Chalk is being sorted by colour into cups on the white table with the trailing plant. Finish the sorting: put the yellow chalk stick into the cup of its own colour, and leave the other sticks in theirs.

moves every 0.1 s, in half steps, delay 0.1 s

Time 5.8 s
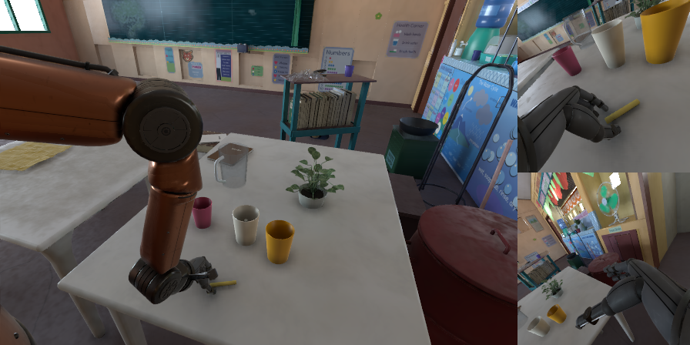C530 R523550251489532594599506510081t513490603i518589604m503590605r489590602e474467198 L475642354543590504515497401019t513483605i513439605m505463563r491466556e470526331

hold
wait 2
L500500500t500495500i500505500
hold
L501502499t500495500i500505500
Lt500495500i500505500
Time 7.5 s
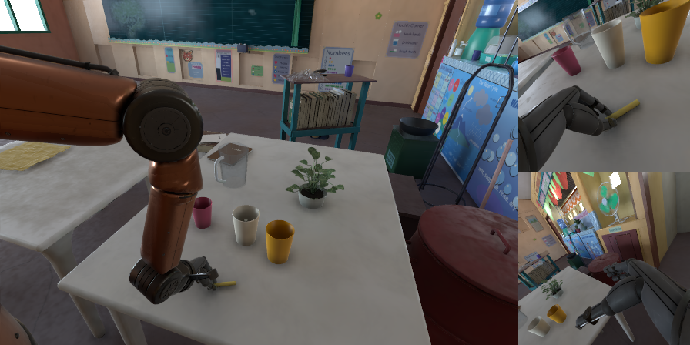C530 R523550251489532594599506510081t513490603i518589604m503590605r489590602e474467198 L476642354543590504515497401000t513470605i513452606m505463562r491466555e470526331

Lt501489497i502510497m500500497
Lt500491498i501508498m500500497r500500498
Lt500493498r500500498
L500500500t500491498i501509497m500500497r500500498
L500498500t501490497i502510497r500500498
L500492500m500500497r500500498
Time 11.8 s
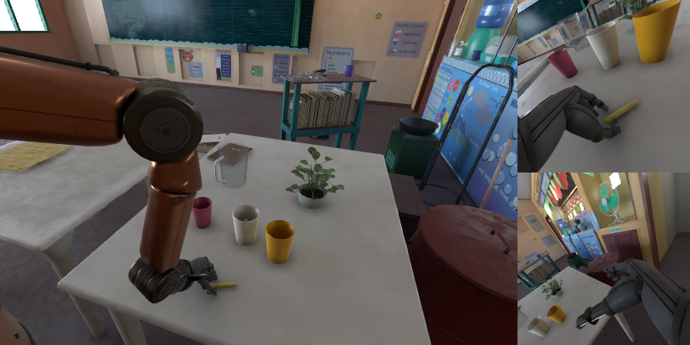C530 R523550251489532594599506510081t513490603i518589604m503590605r489590602e474467198 L476642354543590502510497400018t513483605i513440605m505463562r492466555e470526332

Li499499500
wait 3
Lt500497500i500501500
Lt500495500i500504500
Lt500495500
Lt500495500i500505500
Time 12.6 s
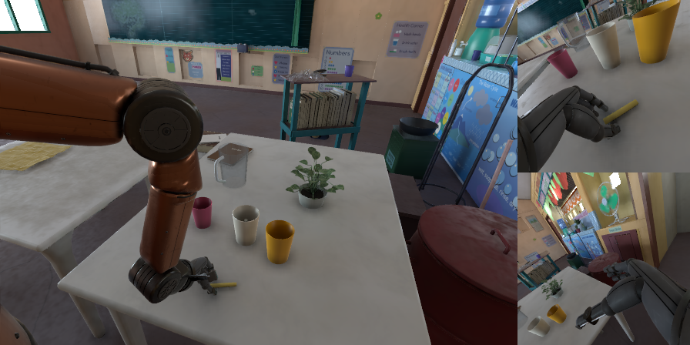C530 R523550251489532594599506510081t513490603i518589604m503590605r489590602e474467198 L476642353543590501509497400016t513481605i513440605m505463562r492466555e470526331

Lt500495500i500505500
Li500505500
Lt499496500i500505500
Lt500496500i501505500
Lt500495500i501505500
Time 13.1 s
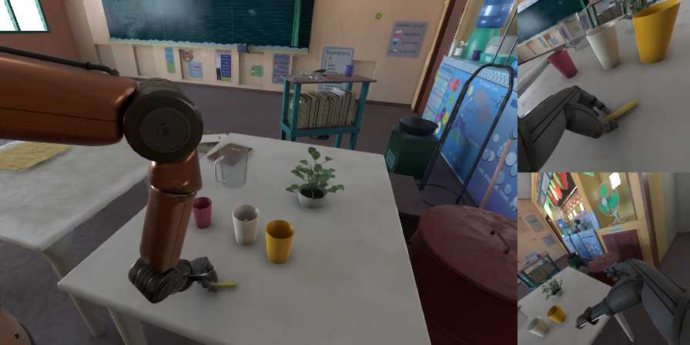C530 R523550251489532594599506510081t513490603i518589604m503590605r489590602e474467198 L476642353543590501509497400006t513474605i513446605m505463562r492466555e470526331

Lt500495500i500505500
Lt500495500i500505500
Lt500498499i500503499
Lt500494497i501507497m500500499r500500499
L500502500t501491496i502509496m500500497r500500497
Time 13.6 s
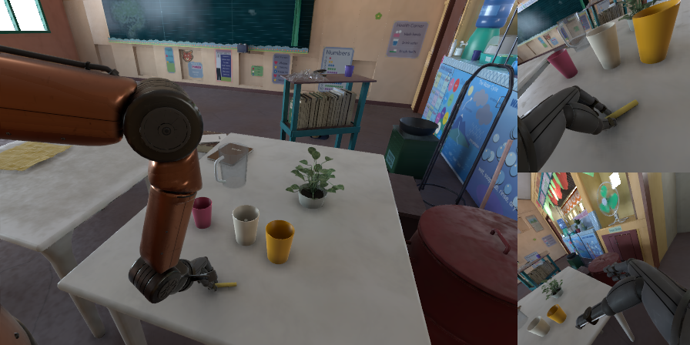C530 R523550251489532594599506510081t513490603i518589604m503590605r489590602e474467198 L476642353543590501509497400000t513470605i513451606m505463562r492466555e470526331

Lt501493498i501506498
Lt500496499i500503499m500500497
Li500503499m500500497r500500498
Lr500499498
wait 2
L500498500
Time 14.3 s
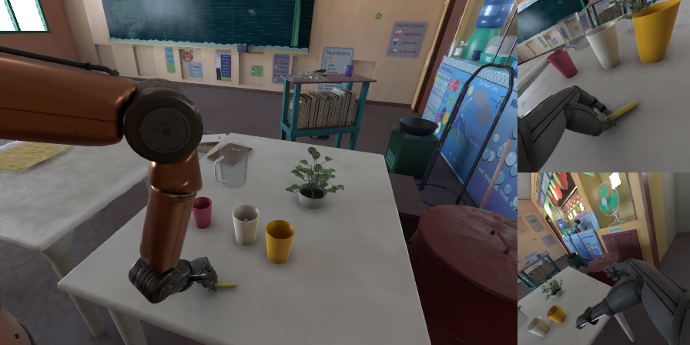C530 R523550251489532594599506510081t513490603i518589604m503590605r489590602e474467198 L476642353543590501509497400000t513470604i513451605m506463557r491465551e470526331

L500494500
L500482500
L500470500500502500500
L504452502505512506500
L510434505511526512500
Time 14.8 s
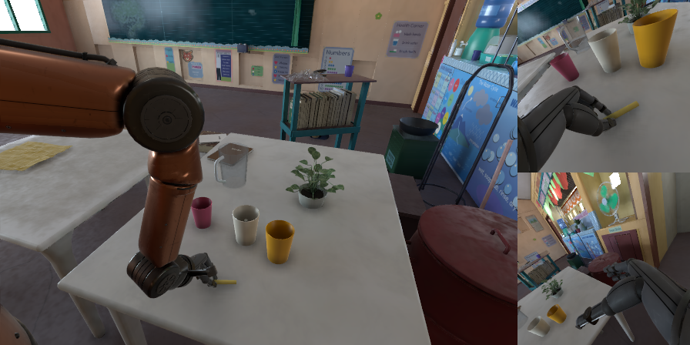C530 R523550251489532594599506510081t513490603i518589604m503590605r489590602e474467198 L477638354542591501508497400000t512470604i513451605m506463557r492465550e471523332

L516422509516538518500
L523418514521546524500
L530424519525550526500
L537430523527554527500
L542438526527556527500
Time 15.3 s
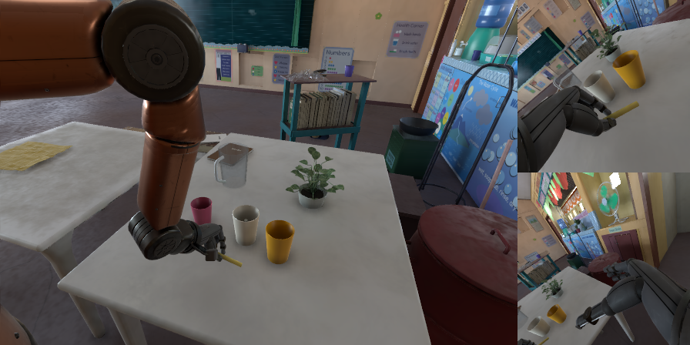C530 R523550251489532594599506510081t513490603i518589604m503590605r489590602e474467198 L482617358524597505466513407000t512470604i513451605m506463557r492465550e474504324

L544444528527554527500
L546452531527554527500
L551458533525554528500e500474473
L556464536525554528500
L560470537525554526500
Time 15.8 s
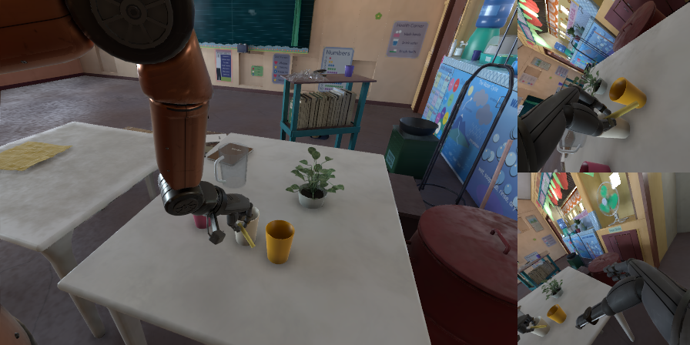C530 R523550251489532594599506510081t513490603i518589604m503590605r489590602e474467198 L495603367504597522420517442000t512470604i513451605m506463557r492465550e475492316

L564478542525554526500
L564486545524550524500
L563496543520542520500t501494498i501505498
L559502542515534516500t501496499i501504499
L544508531511522512500
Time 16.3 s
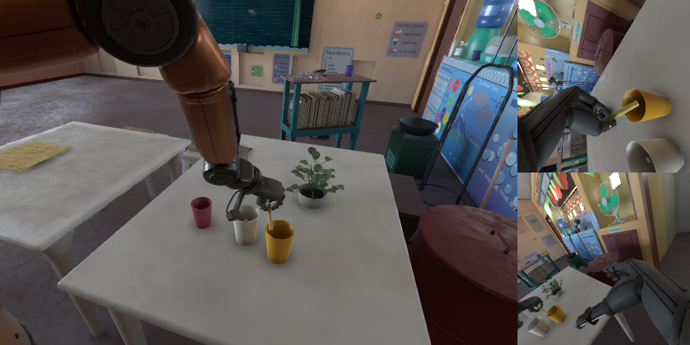C530 R523550251489532594599506510081t513490603i518589604m503590605r489590602e474467198 L513600379498591542401504487000t512470604i513451605m506463557r492465550e474493318

L530508522507512505500
L516506509i500504499
L505500503
hold
hold
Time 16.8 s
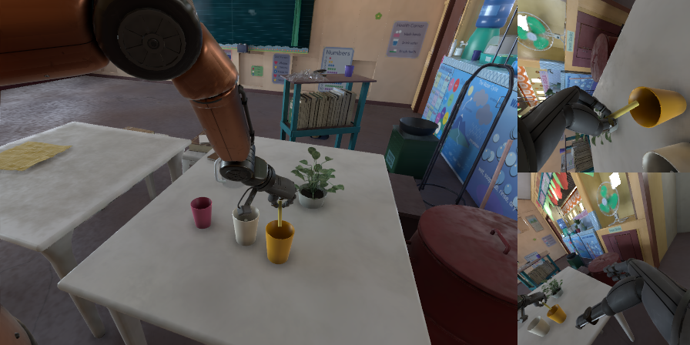C530 R523550251489532594599506510081t513490603i518589604m503590605r489590602e474467198 L518601383498589546400500495000t513470604i513451605m506463557r492465550e474497323

L500510500
L501522499
L501534499
L499542499
L500546500
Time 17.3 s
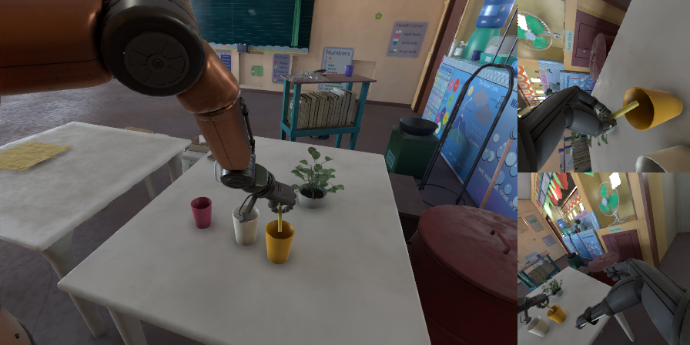C530 R523550251489532594599506510081t513490603i518589604m503590605r489590602e474467198 L519607383498589546400500495000t513470604i513451605m506463557r492465550e474501323

L500548500e503548497
Re500500500 L500546500e502548496
L500540500
L500536500
L500528500
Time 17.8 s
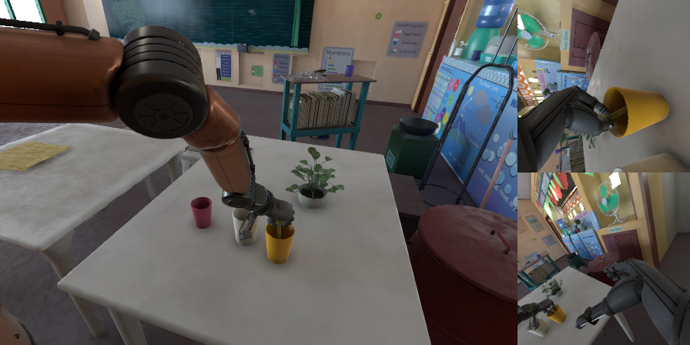C530 R523550251489532594599506510081t513490603i518589604m503590605r489590602e474467198 L519620383498589546400501495000t513470604i513451605m506463557r492465550e475515323

L499520499
L500512500t500497499i500503499
Lt500499500i500501500
Lt500501500i500499500
Lt500503500i500497500
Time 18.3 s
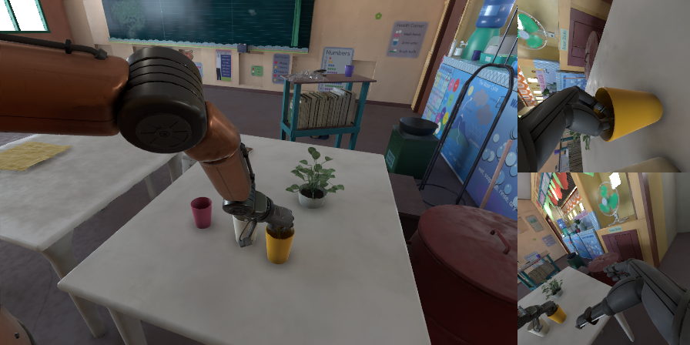C530 R523550251489532594599506510081t513490603i518589604m503590605r489590602e474467198 L519623383498589546400501495001t513471604i513450606m506463557r492465550e474518324

hold
hold
Lm500500502r500501502
Lt500501500r500501504
hold
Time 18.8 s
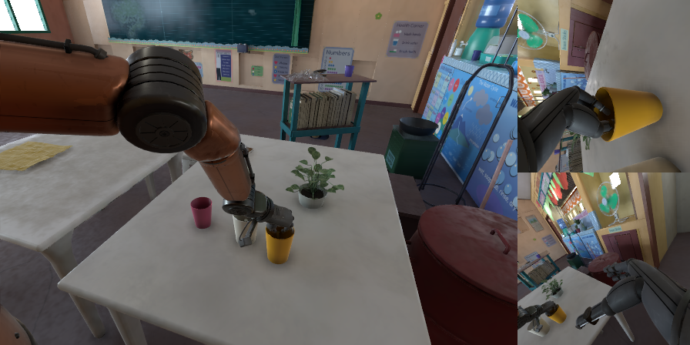C530 R523550251489532594599506510081t513490603i518589604m503590605r489590602e474467198 L519623383498589546400501495005t512473604i513448605m506463558r492466551e474518324

Lm500500502r500500503
hold
L499498499m500500502
L499484499m500500502
L500464500t500506500i499494500
L499438499t500518500i499482500m500500502
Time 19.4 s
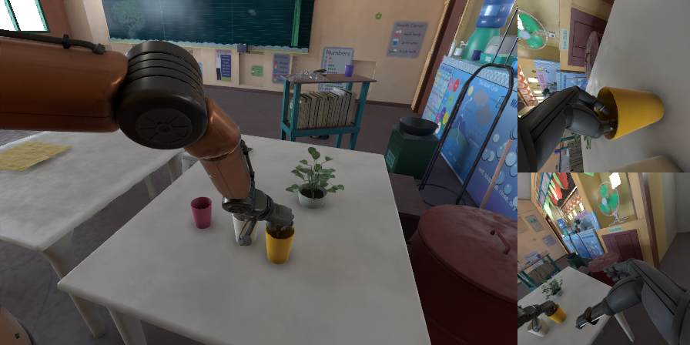C530 R523550251489532594599506510081t513490603i518589604m503590605r489590602e474467198 L519621383498589546400501495005t512474604i513448606m506463561r492466555e474517323

L496418498t500529500i499471500
L490406495t500531499i500469498
L486404491
L478410485e488412481
L473420481499500501500t500504499e484418479
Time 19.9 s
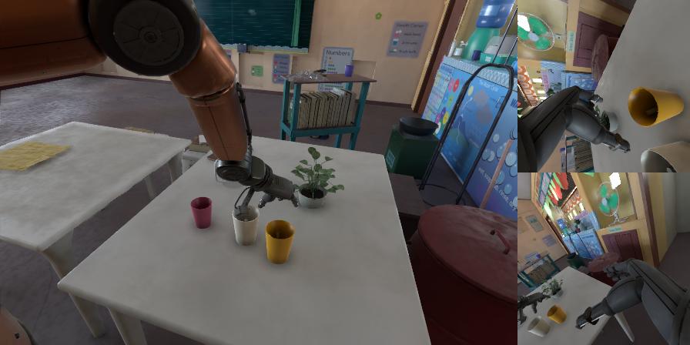C530 R523550251489532594599506510081t513490603i518589604m503590605r489590602e474467198 L517598381499589546400501495057t512508604i512413604m506463563r492466555e474495322

L474440483
L478462487
L488484492
hold
hold
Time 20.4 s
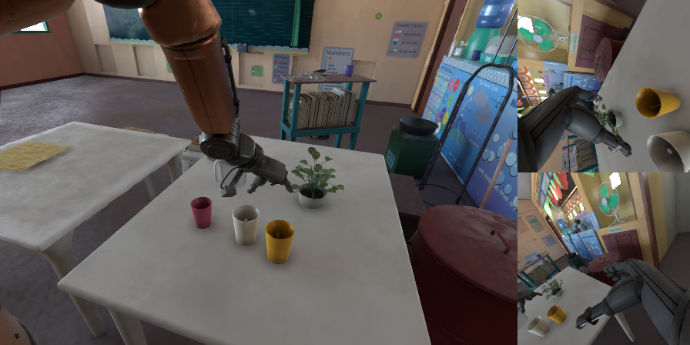C530 R523550251489532594599506510081t513490603i518589604m503590605r489590602e474467198 L511586378498589546400500495060t512510603i513411604m506463563r492466555e471481318

hold
hold
hold
L500498500
hold
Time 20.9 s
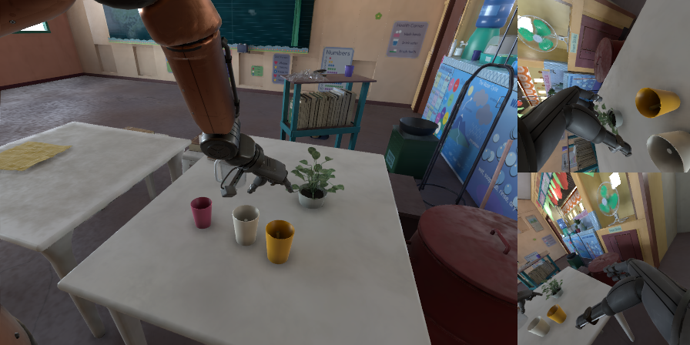C530 R523550251489532594599506510081t513490603i518589604m503590605r489590602e474467198 L511586378498589546400500495060t512510603i513411604m506463563r492466555e471481318

hold
hold
hold
hold
hold
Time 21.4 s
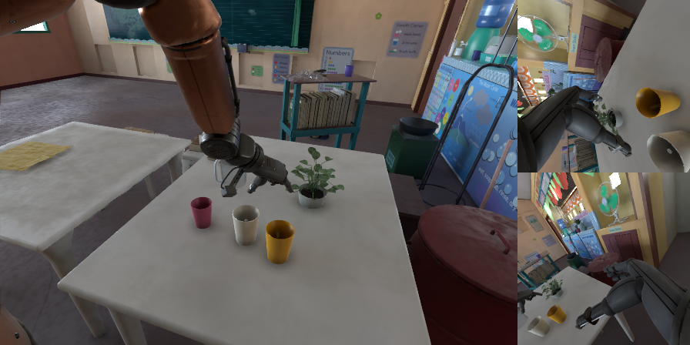C530 R523550251489532594599506510081t513490603i518589604m503590605r489590602e474467198 L511586378498589546400500495060t512510603i513411604m506463563r492466555e471481318

done
